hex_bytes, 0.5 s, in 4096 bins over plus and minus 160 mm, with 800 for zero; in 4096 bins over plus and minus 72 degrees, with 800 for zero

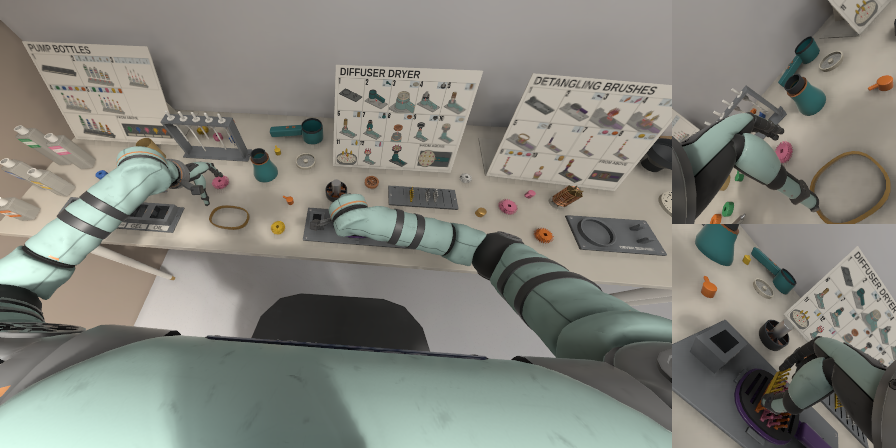R 24 562 317, 0 100 0, 8 0 100, 23, tips 13 14 105, 13 63 106, 5 36 59. L -350 514 383, 0 100 -2, -8 -1 -100, 81, tips 13 10 103, 18 -89 104, 3 -89 105. Base. Camera 630, 0 89 46, 100 0 0

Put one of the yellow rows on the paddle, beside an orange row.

81880785E7F87D6813E6280C8067F67F08087F88008007F1800800800800800800000800800800800800800800800800800800800
